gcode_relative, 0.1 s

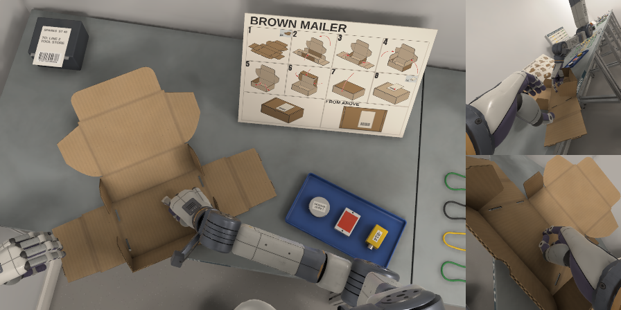R 434 43 7, 4 3 -100, 91 42 5, 0, tips 32 78 94, 29 110 121, 5 40 64, -10 38 59, -22 37 55. L 398 342 132, 12 -60 -79, -14 78 -61, 56, tips 15 -11 124, 21 -82 125, 4 -83 125, -12 -83 122, -27 -85 109. Camera 129 4 1245, 32 -9 -94, -29 -96 -1

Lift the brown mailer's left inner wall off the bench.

T2 G91 G1 X-2.5 Y6.8 Z-20.0 A-2.4 B-0.2 C-0.6 S56.4
